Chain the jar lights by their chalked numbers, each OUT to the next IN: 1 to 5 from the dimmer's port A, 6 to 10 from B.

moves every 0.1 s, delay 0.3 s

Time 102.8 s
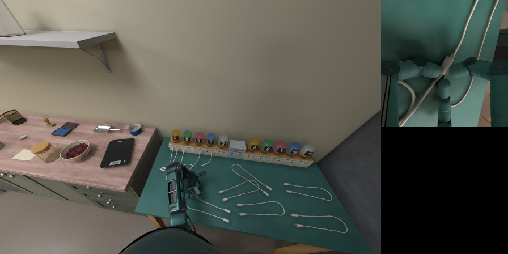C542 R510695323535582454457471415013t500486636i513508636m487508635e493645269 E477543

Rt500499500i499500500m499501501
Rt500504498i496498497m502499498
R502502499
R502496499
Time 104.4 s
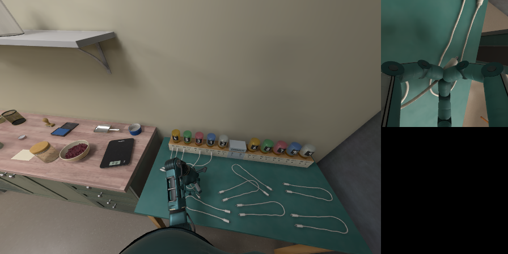C542 R510684322536581454457471415002t500490636i505503633m490506635e492645270 E477543

R505500506503511503500t500509494i491495493m511493491
R506500507503514504500t500510493m512493490
R507499509504517505500i490494492
R508499510504518506500t500511492i489494491m513492489
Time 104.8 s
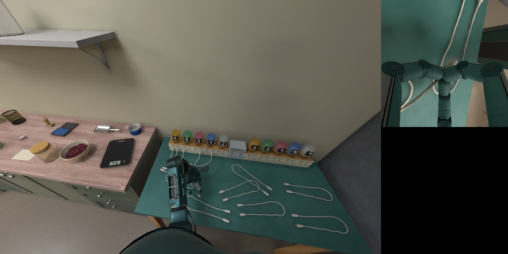C542 R512684324530583453449472419001t500490636i505503634m490506636e493644272 E477543

R508499511504518506500t500512492
R508499510504518506500t500512491i488493490m514492487
R508499510505518505500t500513491m515491487
R508499510505519505500t500513490i487492489m516491486
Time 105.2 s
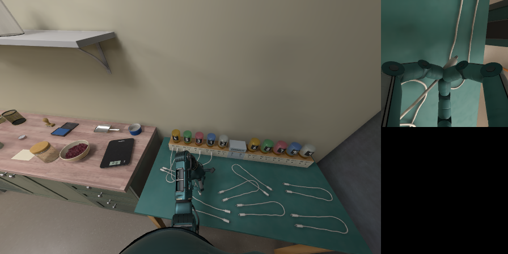C542 R514684328508588452431471434001t500490636i505503634m490506636e496641278 E477543

R508499510504519506500t500514490i486492488
R508499510504518506500t500515489i485492487m517490484
R508499510504518505500i485491486
R508499510503518505500t500516488m518489483
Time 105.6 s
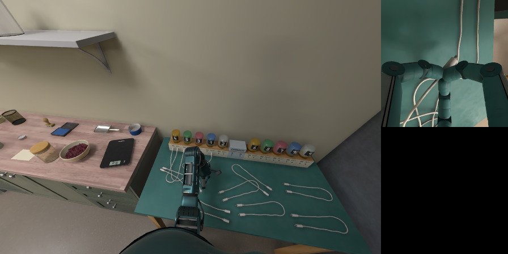C542 R517683332491590458419468451001t500490637i505503634m491505636e501639283 E477543

R508500510503518506500t500516487i484491485m519489482
R508500510504519506500i483490484
R508499509504519505500
R508499509503518505500t500517487
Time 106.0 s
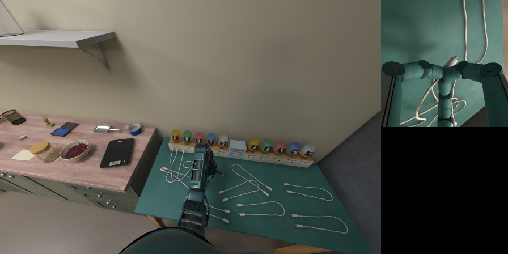C542 R520683336473591467411463471001t500490637i505503634m491505637e506636287 E477543

R508499510503518506500
R508499510503519506500m520489481
R507500509502519506500
R507499509502519506500
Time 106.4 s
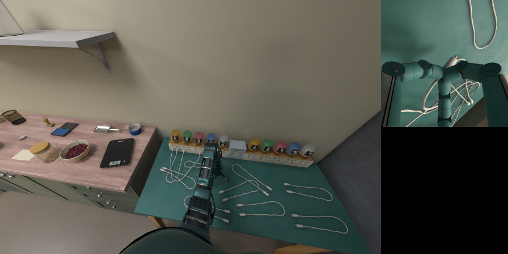C542 R523683341459589481410457494001t500490637i505503634m491505637e511634289 E477543

R508499509502519505500
R508499509502518505500
R508498509502518506500
R507498509502519506500
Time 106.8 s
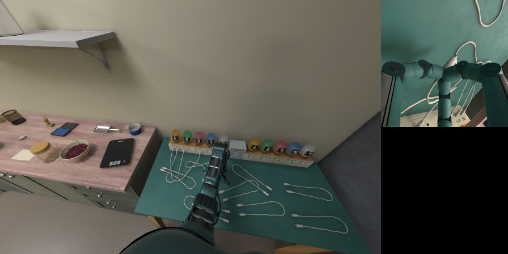C542 R525683345448585496415449517001t500490637i505503635m491505637e515633290 E477543

R507498509502519506500
R507498509501519506500
R507498509501519506500
R507498509501519506500
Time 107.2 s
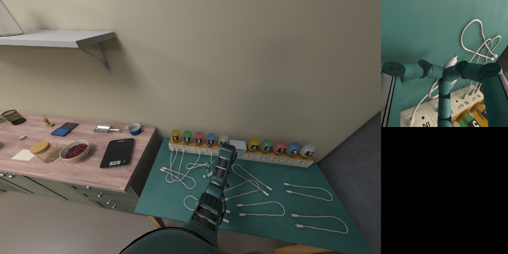C542 R528682350443581514427442537001t500490637i505503635m491505637e519632289 E477543

R507498509501518506500
R508498509500518506500
R507498508500519506500
R507497508500519506500
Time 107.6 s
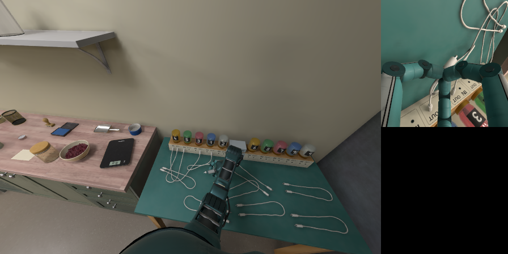C542 R532681354442575532448435555001t500490637i505503635m491505637e522631289 E477543

R507497508499519506500
R507497509499519506500
R507498509499519507500
R507498508499518507500
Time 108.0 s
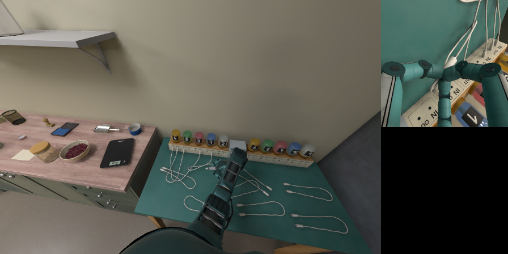C542 R534680358446571546467432566001t500490637i505503635m491505637e524631288 E477543

R507498508499518507500
R507498508499518506500
R507498508498518506500
R507498508498518507500
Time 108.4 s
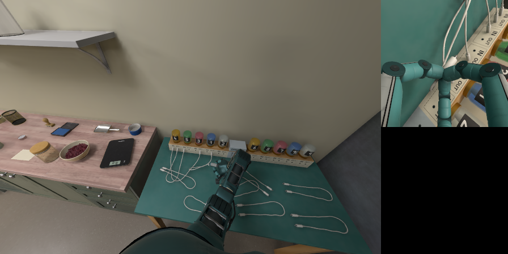C542 R538679362453566558493431572001t500490637i505503635m491505637e526631287 E477543

R507498508498519507500
R506499508498519507500
R506499508498518507500
R506500507497518507500
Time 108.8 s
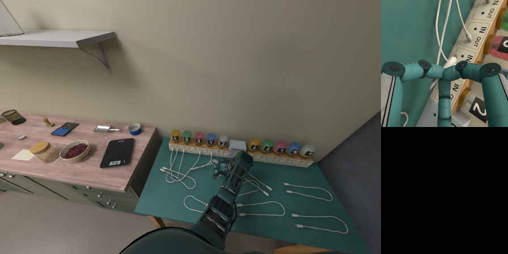C542 R541678365464564567519434573001t500490637i505503635m491505637e527631286 E477543

R507500507497518507500
R506501508497518507500
R506502508497518507500
R505503508497518507500
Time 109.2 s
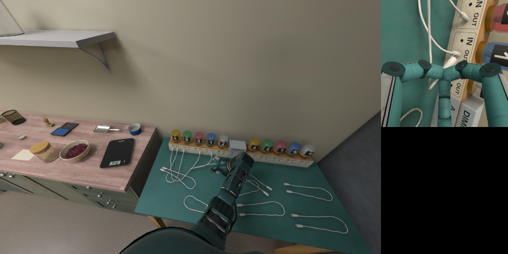C542 R544678369476564573544440567001t500490637i505503635m491505637e527632285 E477543

R505504508498518507500
R505505508498518507500
R504507508497519507500
R504508508497519506500
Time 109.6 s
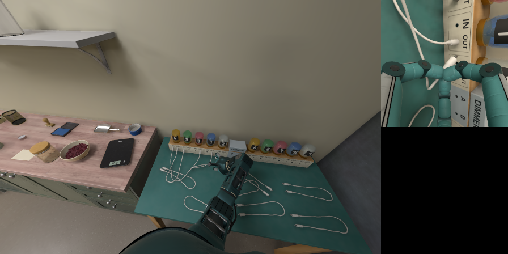C542 R547679372489565575566448555001t500490637i505503635m491505637e526632285 E477543

R503510508497518506500
R503510508497516506500
R502509507498514505500
R501508505499511504500
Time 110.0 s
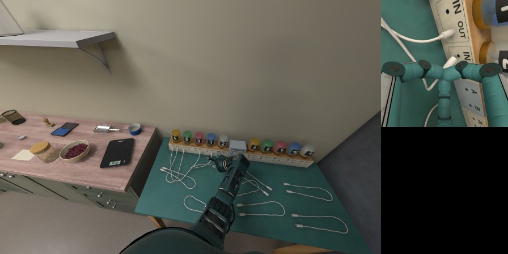C542 R549683376503568573583458537001t500490637i505503635m491505637e525632286 E477543

R500507503499508503500
R500503502499505502500
hold
R500500500
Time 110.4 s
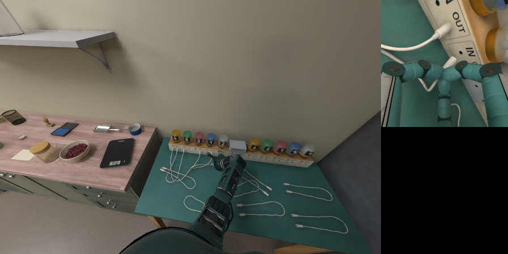C542 R550686378510571570590464523001t500490637i505503635m491505637e524632286 E477543

hold
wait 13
R500500501503502499500
R501500502506503499500
R500500503505503499500
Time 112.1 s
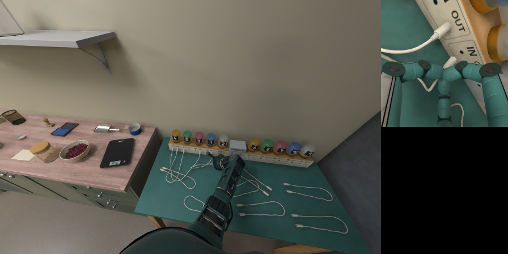C542 R550686378511571570591465521001t500490637i505503635m491505637e524632287 E477543

R501499504
R501499505
R502500506
R501500506
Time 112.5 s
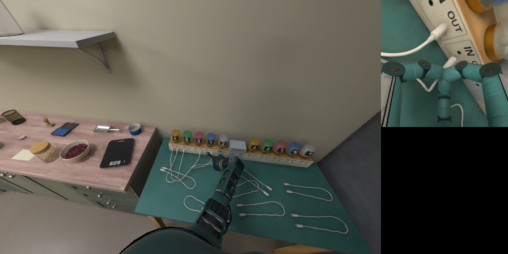C542 R550686379514567573591463516001t500490637i505503635m491505637e523634285 E477543

R501499507
R501498510t500518485i482489482m521488479
R502498513t500520483i480488479m523487476
R502499514t500522481i478487475m525486472
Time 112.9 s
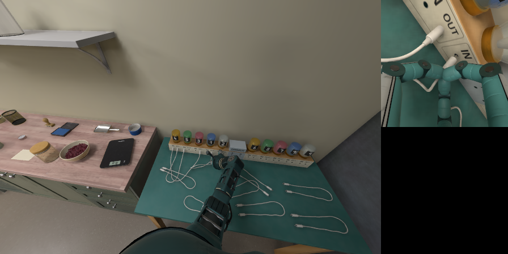C542 R550686381514567573591463516001t500490637i505503635m491505637e523632287 E477543

R503498514t500523480i477487474m526485471
R503498514
R503497512i478487476
R501498505m526485470
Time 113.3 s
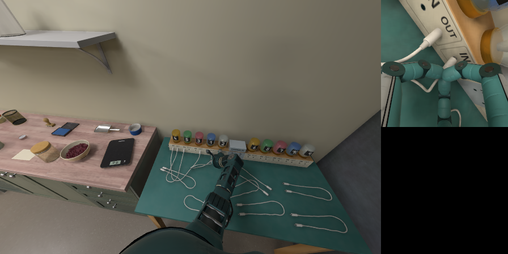C542 R551687384514568572592463517001t500490637i504502634m490506637e525630291 E477543

R501498500
R500499499i478487475
R500499500
hold
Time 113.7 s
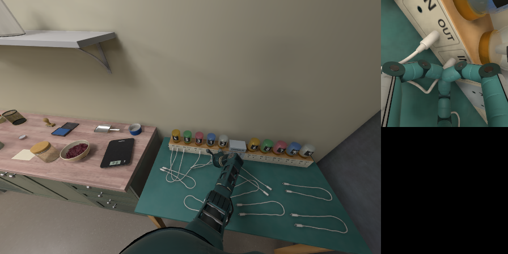C542 R551686384514567573591463516000t500490637i504502634m490506637e525630290 E477543

Rt500520483i480489480m524486475
Rt500519485i482490483m521488478
Rt500513489i489494489m516491484
R500500499t500501496i502501498m503498494
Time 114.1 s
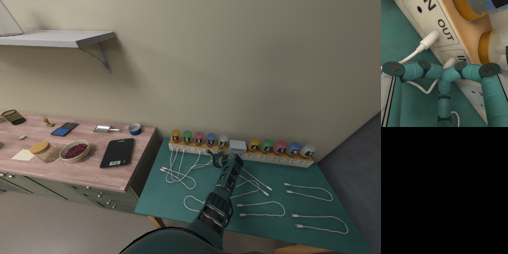C542 R551686384515567573591463516000t500490638i504502634m490505638e524630289 E477543

Rt500492499i512507502m494504499
R500500499t500490499i512507502m492505499
Rt500491501i510506503m492505501
Rt500497500m496502500
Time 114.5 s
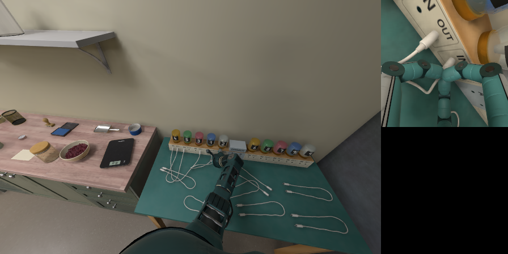C542 R551686384515567573591462516004t500488636i507504633m490506635e524630289 E477543

Rt500499500m499500500
hold
R499500499
R499500497
R499499496t500500501
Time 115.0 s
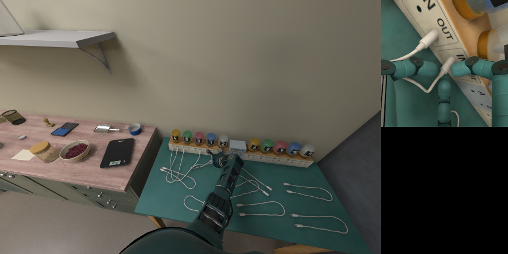C542 R551686384515567573591462516023t500480636i517510636m483510636e524630289 E477543

R500497495
R499492494
R498489491
R498485487
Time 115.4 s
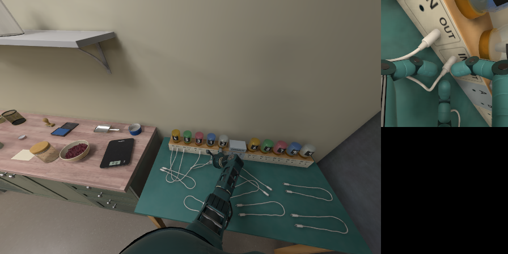C542 R551686382515567573591462516023t500480637i517510636m483510636e524632287 E477543

R498483484
R499488488
hold
hold
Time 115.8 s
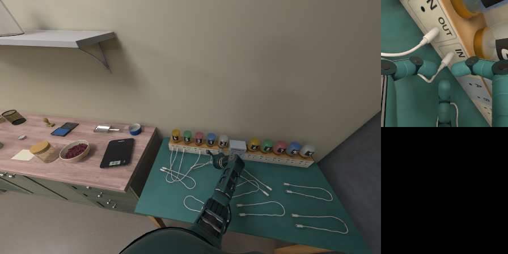C542 R550681378515567573591462516023t500480637i517510636m483510636e521635282 E477543

hold
hold
B499500499
B495500493
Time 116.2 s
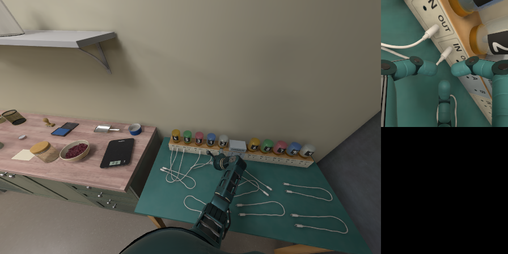C542 R550679376515567573591462516023t500480637i517510636m483510636e521636281 E477543

B486500481
B475501466
B464502452
R503498496 B456502442
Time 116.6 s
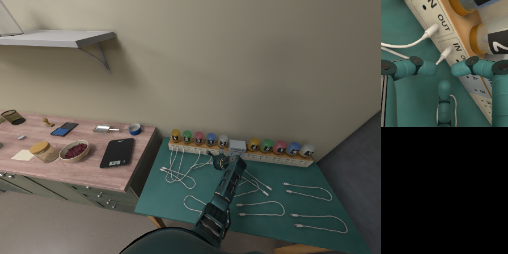C543 R550679376515567573591462516023t500480637i517510636m483510636e523636280 E477543

R503498497 B449503435
B444504427
R500499499 B441504422
B441504423
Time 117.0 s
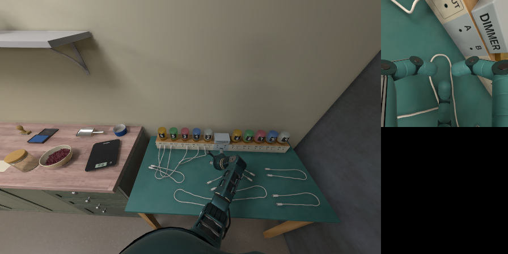C542 R550679376515567573591463516023t500480637i517510636m483510636e524636278 E477543

B442504424
B445504427
B450503435
B457503445
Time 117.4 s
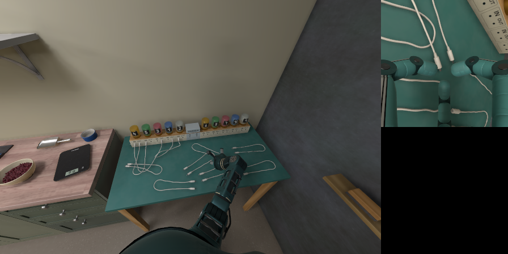C542 R550679376514567573591463516023t500480637i517510636m483510636e524636278 E477543

B466502456
R498501502 B476501469
R497501503500500500500 B487501484
B497501493
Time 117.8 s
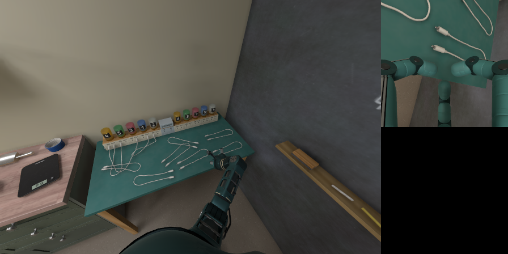C542 R550678376514567573591463516023t500480637i517510636m483510636e522636281 E477543

R497502503 B509501495
B520501492
R499501502 B531500485
B541500479
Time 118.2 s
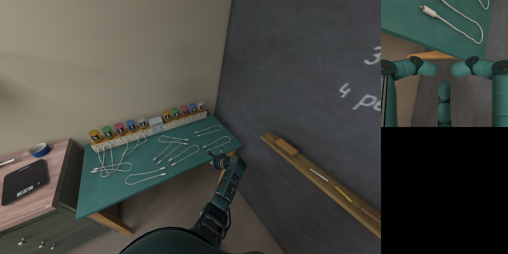C542 R550678376514566574591463516023t500480637i517510636m483510636e521636283 E477543

B550499476
B557499475
R500501501 B563499473
B567498472
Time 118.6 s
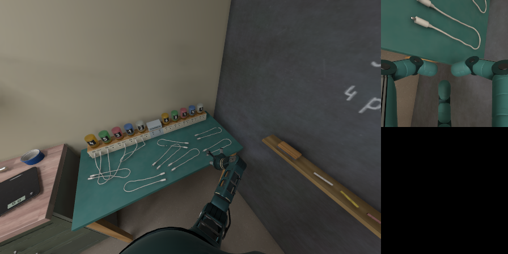C542 R550678376514566573591463516023t500480637i517510636m483510636e520636285 E477543

B570498470
B570498470
B569498472
B566498473
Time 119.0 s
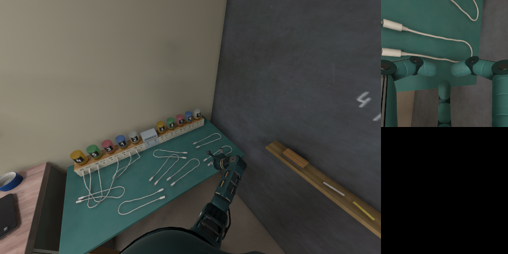C542 R550679376514566573591463516023t500480637i517510636m483510636e521636285 E477543

B561498476
B554498479
B546499482
R500499499 B536499487
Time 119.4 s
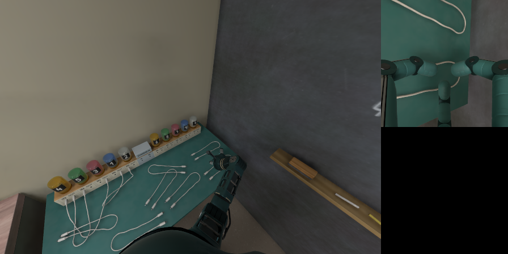C542 R550679376514567573591463516023t500480637i517510636m483510636e521636284 E477543

B526499490
B516499494
hold
hold
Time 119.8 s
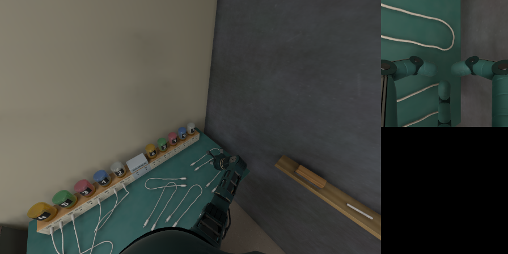C543 R550679376514567573591463516023t500480637i517510636m483510636e521636281 E477543

hold
hold
hold
hold
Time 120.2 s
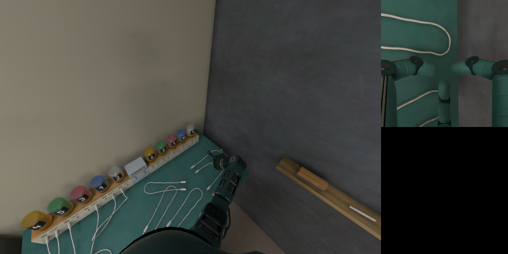C542 R550679376514567573591463516023t500480637i517510636m483510636e521636281 E477543

B500500500 E505500
E525500
E557500
E591500
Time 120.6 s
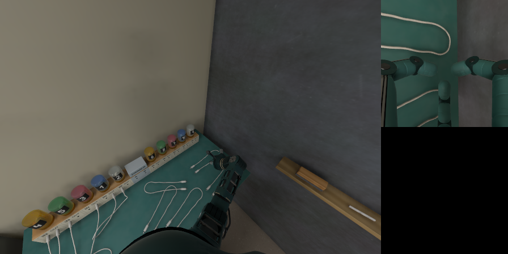C542 R550679376514567573591463516023t500480637i517510636m483510636e521636281 E477543

E614500
E619500
E606500
E575500
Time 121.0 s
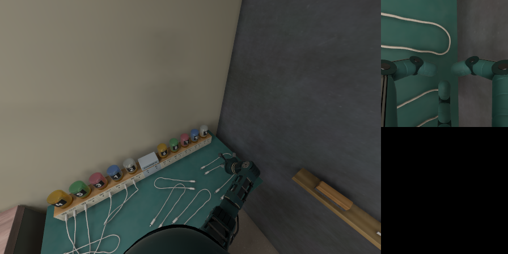C542 R582679360531566568593463494023t500480637i517510636m483510636e532636275 E491543

hold
hold
hold
hold
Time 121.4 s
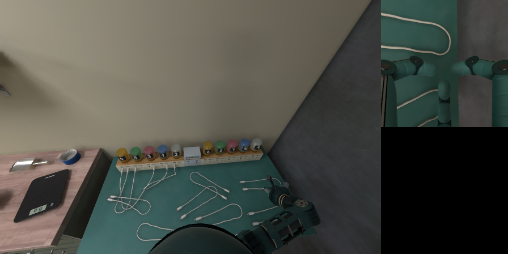C542 R628679316556566549582463457023t500480637i517510636m483510636e547636259 E515543

hold
hold
R499500500
R495500503500502501500
R490501506499505501500
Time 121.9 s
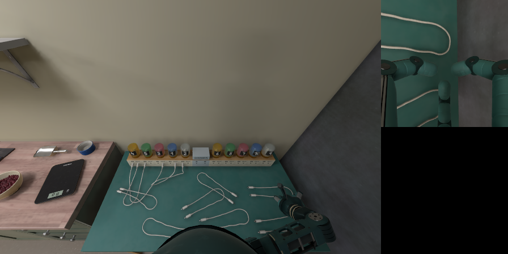C542 R631679312558566547580463454023t500480637i517510636m483510636e548636257 E517543

R483501509498509502500
R477501511498512503500
R470501513498515503500
R466501514498517503500
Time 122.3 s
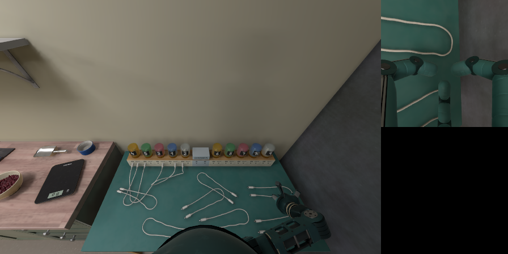C542 R627679314560568542578463449023t500480637i517510636m483510636e544638258 E517543

R463500515498518504500
R462500514499518504500
R461500513499518504500
R461500512499518504500
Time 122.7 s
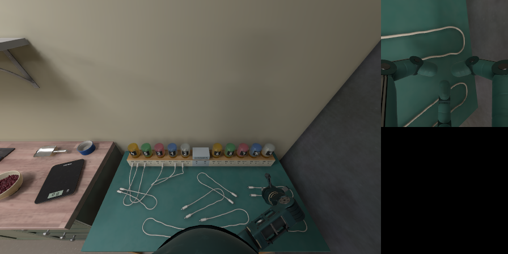C542 R612679320564573523563465431023t500480637i517510636m483510636e532643260 E517543

R460500511499518504500
R459500510499518503500
R459500509500519503500
R459500509500519503500
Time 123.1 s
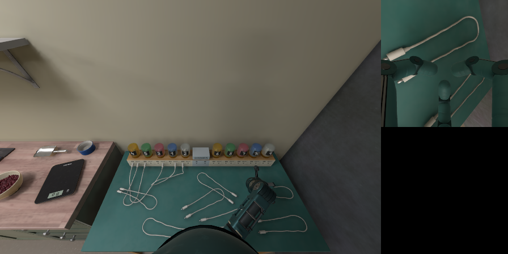C542 R597679324564576507548467419023t500480637i517510636m483510636e522645261 E517543

R459502508500518503500
R460502508501518503500
R462503507501519503500
R463504506501519502500
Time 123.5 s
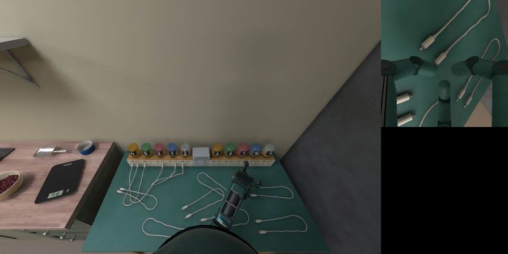C542 R580680327561578490526468409023t500480637i517510636m483510636e516646262 E517543

R466506505501519501500
R470508504501518501500
R478508503501516501500
R486508502501513501500
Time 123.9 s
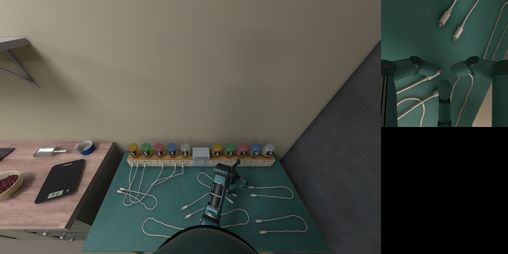C542 R565681329555580476502470405023t500480637i517510636m483510636e512646266 E517543

R493508502500510501500
R496506501500507500500
R498503500
hold
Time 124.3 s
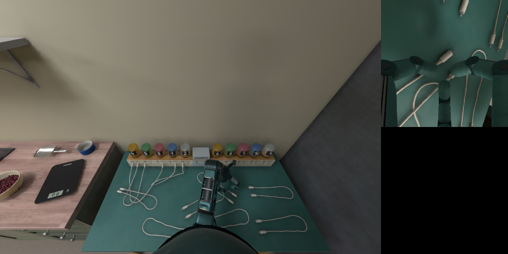C542 R558685330548581466483470406023t500480637i517510636m483510636e511644270 E517543

hold
hold
R508506495t500501499
R515512490t500505497i494496496m506497497
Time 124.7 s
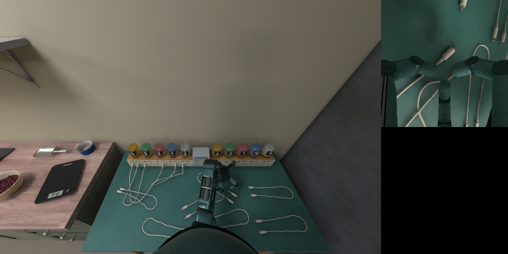C542 R557685330547581465480471406023t500480637i517510636m483510636e511644270 E517543

R516515488500499501500t500503499i498499500m501499500
R513514491t500503499i495497498m504498498
R507513494t500509495i489494492m511494492
R502511498t500501500i499499500m502499500
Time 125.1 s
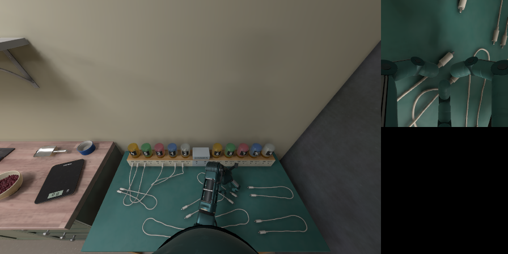C542 R562690326547581465481471406016t500484635i514508635m486508635e512645267 E517543

R500510500t500497503i504502504m497502504
R501509500t500495504
hold
Rt500502500i498499500m501499501
